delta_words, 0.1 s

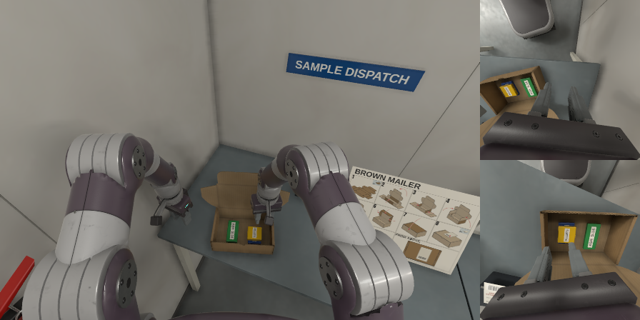R 83 728 450, -3 100 1, -99 -3 -16, 34. L -195 683 424, 6 100 3, -88 3 47, 34. Base. Camera 878, 0 70 72, 100 0 0

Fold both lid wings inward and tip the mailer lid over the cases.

R right 20 up 19 tipaway 1 ccw 10 tipleft 1 L right 6 up 11 away 18 tipaway 1 cw 10 tipright 1 B500500500
